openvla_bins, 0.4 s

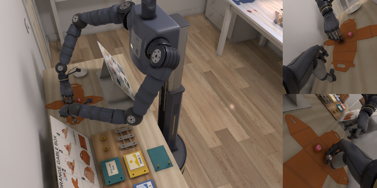R -455 46 1735, -9 74 67, 43 63 -64, 18, tips 16 31 124, 21 63 125, 4 65 126, -12 58 121, -28 60 109. L -420 137 1595, -9 64 77, 71 58 -40, 32, tips 16 -14 108, 15 -79 109, 6 -43 74, -10 -40 66, -21 -39 59. Base. Camera 1271, -1 -71 -71

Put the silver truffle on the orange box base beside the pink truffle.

127 114 118 128 128 128 61 128 122 129 128 132 128 128 133 129 128 131 128 128 131 128 128 128 128 128 128 128 86 128 128 128 128 128 128 128 128 128 128 128 128 128 128 128 128 128 128
